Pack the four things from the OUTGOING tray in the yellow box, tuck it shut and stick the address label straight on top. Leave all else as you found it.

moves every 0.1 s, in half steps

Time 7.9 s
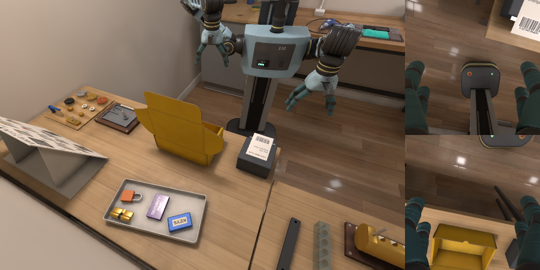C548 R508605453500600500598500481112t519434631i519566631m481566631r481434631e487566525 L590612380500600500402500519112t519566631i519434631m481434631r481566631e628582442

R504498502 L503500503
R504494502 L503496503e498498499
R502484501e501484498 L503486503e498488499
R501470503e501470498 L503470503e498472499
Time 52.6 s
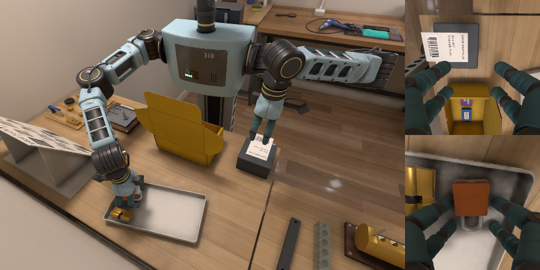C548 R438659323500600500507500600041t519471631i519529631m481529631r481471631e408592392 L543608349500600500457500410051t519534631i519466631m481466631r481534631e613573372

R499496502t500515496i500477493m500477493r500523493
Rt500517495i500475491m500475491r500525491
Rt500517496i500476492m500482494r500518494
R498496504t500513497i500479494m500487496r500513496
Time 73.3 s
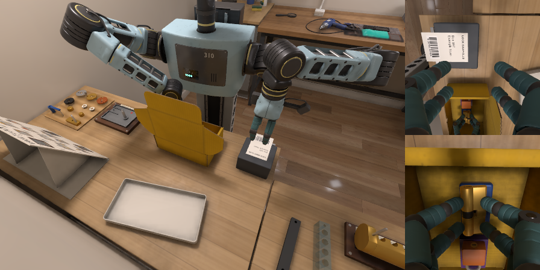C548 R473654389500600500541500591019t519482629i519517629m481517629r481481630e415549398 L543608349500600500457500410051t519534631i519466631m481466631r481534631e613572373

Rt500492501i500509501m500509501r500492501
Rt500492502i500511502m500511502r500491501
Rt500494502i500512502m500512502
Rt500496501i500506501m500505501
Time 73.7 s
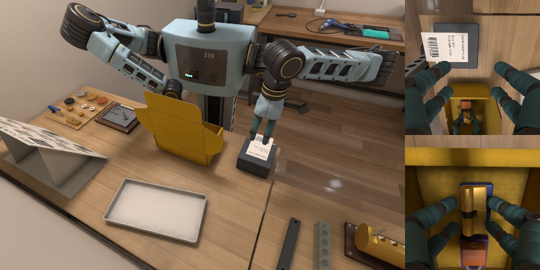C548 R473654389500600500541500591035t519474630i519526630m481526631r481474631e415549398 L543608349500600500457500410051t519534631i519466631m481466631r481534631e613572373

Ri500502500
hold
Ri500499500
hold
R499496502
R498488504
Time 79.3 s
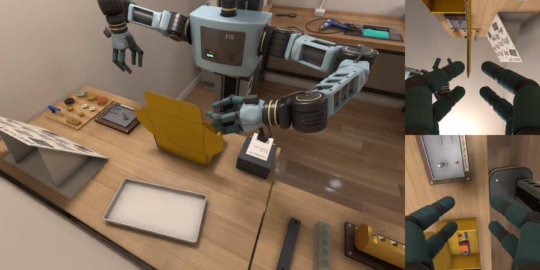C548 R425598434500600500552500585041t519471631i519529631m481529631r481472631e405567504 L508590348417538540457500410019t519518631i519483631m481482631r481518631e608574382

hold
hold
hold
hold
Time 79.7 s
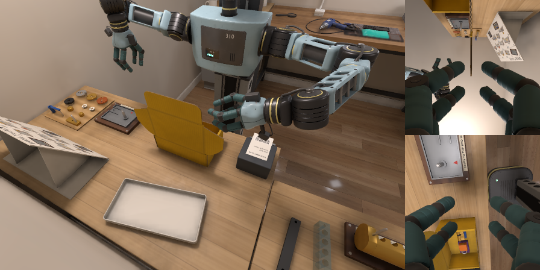C548 R426598435500600500552500585041t519471631i519529631m481529631r481472631e405567504 L509589349417538540457500410019t519518631i519483631m481482631r481518631e608574383

L489506506
L480510517
L463518530
L453524534
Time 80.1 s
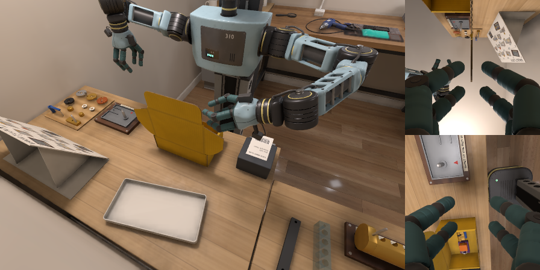C548 R426598435500600500552500585041t519471631i519529631m481529631r481472631e405567504 L505592352417538540457500410019t519518631i519483631m481482631r481518631e607574382

L447526534
L449524528
L461518520
L474510515
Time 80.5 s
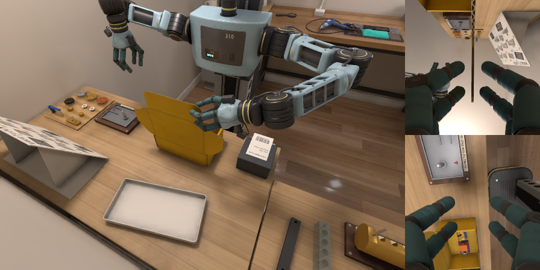C548 R426598435500600500552500585041t519471631i519529631m481529631r481472631e405567504 L496596357417538540456500410019t519518631i519483631m481482631r481518631e604575380

L487504510
hold
hold
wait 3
L504498502
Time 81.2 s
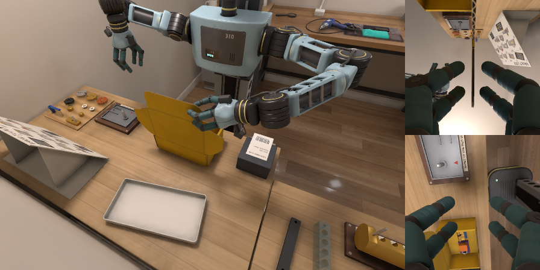C548 R426598435500600500552500585041t519471631i519529631m481529631r481472631e405567504 L495596357417538540457500410019t519518631i519483631m481482631r481518631e603576380

hold
hold
hold
R502498490497500497500t500506500i500494500m500494500r500505500 L503500503494500504500t500494500i500504500m500505500r500495500
R502500475493498491500t500502500i500496500m500496500r500503500 L504500506489500506500
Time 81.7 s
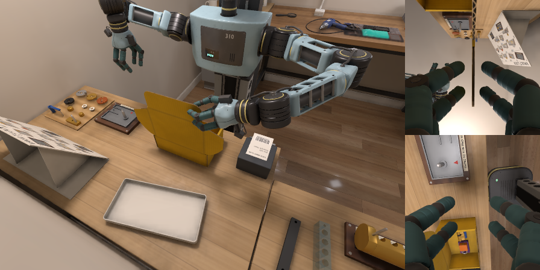C548 R426598434501600499552500585039t519472631i519528631m481529631r481472631e405567504 L495596357416538540457499410018t519517631i519483631m481483631r481517631e603576380

R504500450488496482500t500510498i500483496m500483496r500516496 L507500509480500511500i500504500
R504500428485496474500t500505500i500495500m500495500r500504500 L509500515472500514500t500497499i500504499m500504499r500496499
R505500411480496470500i500496501m500496501r500503501 L508502516464500518500t500492497i500511496m500511496r500489496
R504502404479494467500t500502501i500500501m500500501r500500502 L508502516462500519500t500499500i500501500m500501500r500499500
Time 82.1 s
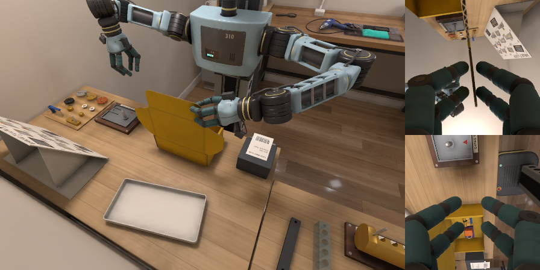C548 R427598422515599492550499587023t519480631i519519630m481519631r481480630e405565499 L496596359413537534458481411005t519510630i519489630m481490630r481511630e608577382

R504502402477494467500t500506498i500490497m500489497r500510497 L508502516459500520500t500502501i500499501
R505504400477494467500t500516494i500475489m500475489r500525490 L510504517459500520500r500502501
R507506401475494466500t500504499i500494498m500494498r500506498e503498447 L508506516461500520500i500499501
R509512402476496464500t500496502i500508503m500508503r500493503 L507506514462500519500r500499500
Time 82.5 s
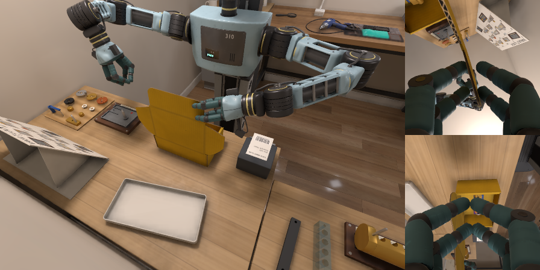C548 R428598404536592481546500589000t519490627i519504626m481506626r481493627e405565489 L497597361409533525462455419009t519512631i519487631m481489631r481515632e614580385

R515522413477496467500t500492504 L507508514462500519500r500497500
R522532427478496469500r500492503 L506510516460500518500i500502500r500496499e522510516
R525534450482496475500 L506512516460500518500i500503500r500494499
R521528470486498481500 L505512513460500518500i500504499r500493498
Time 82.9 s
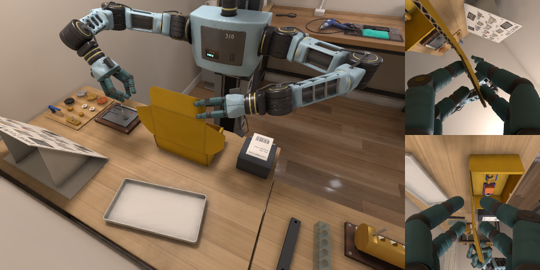C548 R432603390553580473543502590018t519482631i519517631m481517631r481483631e405567482 L498598363405528517468433433012t519512631i519484633m481489631r481518633e619582389

R514518488 L504514512459502520500i500506498r500491497
L504514510459502520500i500507498r500489497
L502516510459500520500r500487496
L503516508460500518500i500508498r500485495
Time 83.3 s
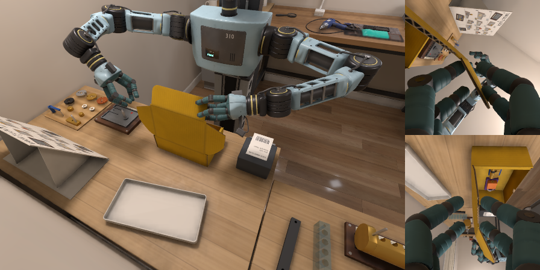C548 R434605388557577470543503590019t519482631i519517631m481518631r481483631e405569481 L499600365403520511477416452011t519512631i519485632m481489631r481520633e622586391

L501518507460500518500i500508497r500484494
L502518505459500520500i500508497r500482494
L503520503459500520500r500482493
L503520503459500520500i500507497r500481493
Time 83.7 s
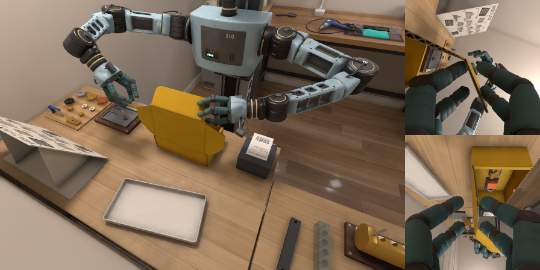C548 R433605388557577470543503590019t519482631i519517631m481518631r481483631e405569481 L499603366401511508488404474009t519512631i519488631m481489631r481517632e624591393

L504518502459500520500r500482493
L502518501459500520500r500483493
L503518499461500520500r500484493
L501520498461500520500
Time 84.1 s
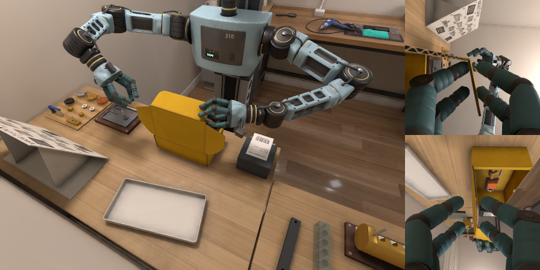C548 R433605388557577470543503590019t519482631i519517631m481518631r481483631e405569481 L499606367400501506499400498007t519512631i519490630m481489631r481511631e624598395

L502520496461500520500i500504499
L502518496459498520500e490538504
L502516496462498519500i500502500
L502516494464500518500i500501500r500489495
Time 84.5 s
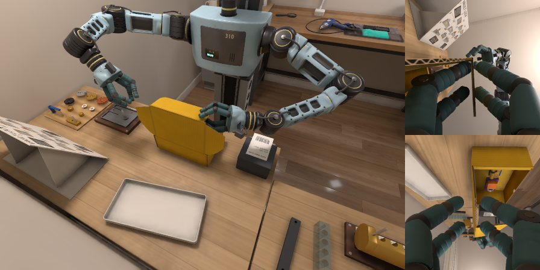C548 R433605388557577470543503590019t519482631i519517631m481518631r481483631e405569481 L499608366401490507511403522005t519512631i519491630m481489631r481509630e622605396

L502512494473500513500i500500501r500490495
Li500499501r500491496
L503500499502500501500i500497501
L504496500516500494500r500492496
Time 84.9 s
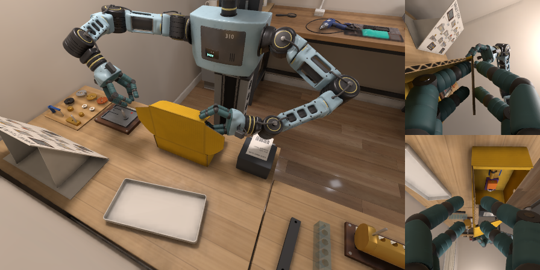C548 R433605388557577470543503590019t519482631i519517631m481518631r481483631e405569481 L499609366401486509516407533004t519512631i519492630m481489631r481509630e621608396

L504492502527500487500i500496501
R502498501 L504488502536500482500r500494497
L503486503538500481500i500497501
L504484502541500480500r500496498
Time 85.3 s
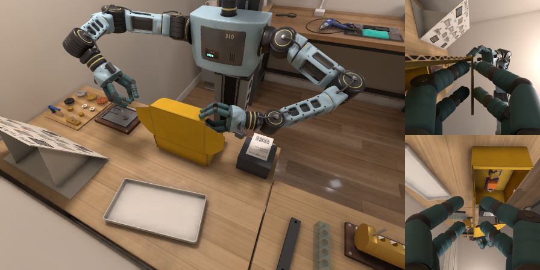C548 R433605388557577470543503590019t519482631i519517631m481518631r481483631e405569481 L499608366400494507507401514008t519512631i519488631m481489631r481508629e623602395

L504484502541500480500i500499500r500497499
L504482502538500481500r500498499
L506482500538500481500
L509482499538500481500r500499500
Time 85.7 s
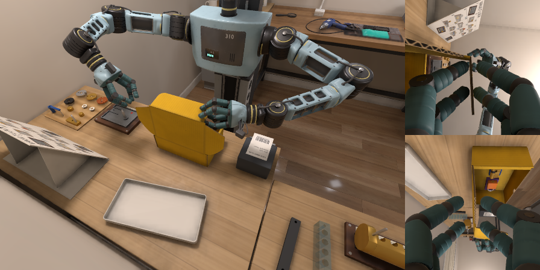C548 R433605388557577470543503590019t519482631i519517631m481518631r481483631e405569481 L500605366400504506496401490009t519512631i519488631m481489631r481508630e624595394

L517482496541500480500r500499500
L522480494539500480500r500500501
L529476493538502481500r500501500
L536474491538500481500i500501500
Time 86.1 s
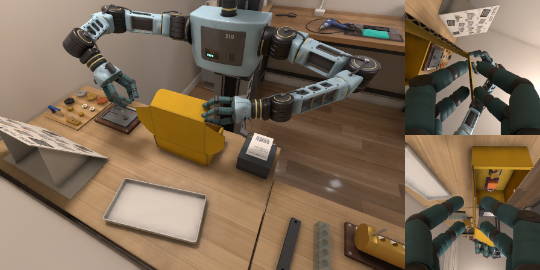C548 R434605388557577470543503590019t519482631i519517631m481518631r481483631e405569481 L503602365401514508484407466009t519512631i519487631m481489631r481509630e626589395

L541474489540500482500r500502501
L544474488537500483500r500502501
L536478491530502486500r500502501
L525484493520502489500
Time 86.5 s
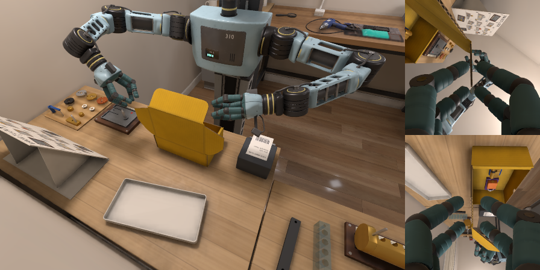C548 R434605388557577470543503590019t519482631i519517631m481518631r481483631e405569481 L510598363403522512475419446008t519512631i519488631m481489631r481511631e628585397

L514490497511500494500r500501500
Lr500501500
hold
hold
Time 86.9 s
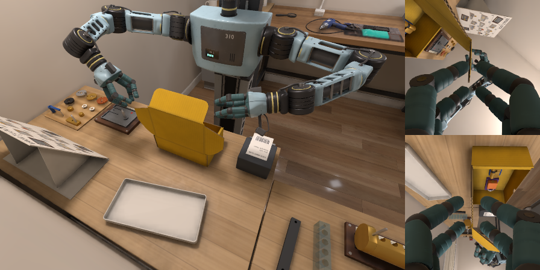C548 R434605388557577470543503590019t519482631i519517631m481518631r481483631e405569481 L512596362404524514473423442008t519512631i519488631m481489631r481512631e629585398

hold
hold
L498500504
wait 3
L504494500505502498500t500506500i500494500m500494501r500506500
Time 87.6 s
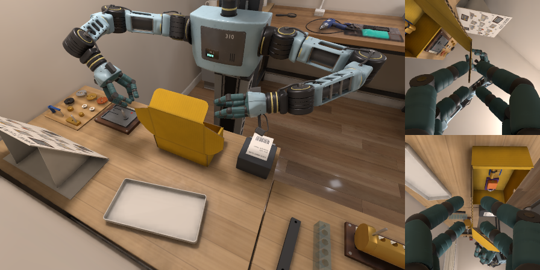C548 R434605388557577470543503590019t519482631i519517631m481518631r481483631e405569481 L512597362404524514473423442008t519512631i519488631m481489631r481512631e629585398

L510490496510502496500
L522482490520502489500m500494500
L529476484528500486500
L530476480532498481500
